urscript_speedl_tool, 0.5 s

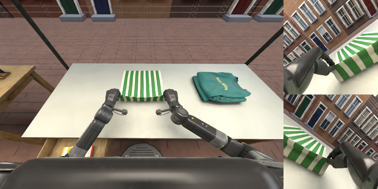R 165 553 394, -4 80 59, -5 -59 80, 0, tips 15 42 125, 19 54 126, 2 48 126, -12 47 121, -28 50 109. L -163 549 394, 5 81 59, -6 59 -80, 0, tips 15 -36 125, 20 -51 126, 9 -51 127, -13 -47 121, -27 -49 109. Base. Head 0 54. Camera 1445, 0 81 58, 100 0 0

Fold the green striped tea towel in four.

speedl(in_tool([0.001, -0.003, 0.002, 0.00, 0.00, 0.00]), a=5) # right
rq_move(255) # right
set_thumb([0.000, 0.000, 0.000]) # right
set_index([0.000, 0.000, 0.000]) # right
set_middle([0.000, 0.000, 0.000]) # right
set_ring([0.000, 0.000, 0.000]) # right
set_little([0.000, 0.000, 0.000]) # right
speedl(in_tool([0.001, 0.003, 0.001, 0.00, 0.00, 0.00]), a=5) # left
rq_move(255) # left
set_thumb([0.000, 0.000, 0.000]) # left
set_index([0.000, 0.000, 0.000]) # left
set_middle([0.000, 0.000, 0.000]) # left
set_ring([0.000, 0.000, 0.000]) # left
set_little([0.000, 0.000, 0.000]) # left
set_base([0.000, 0.000, 0.000])
set_head([0.00, 0.00])
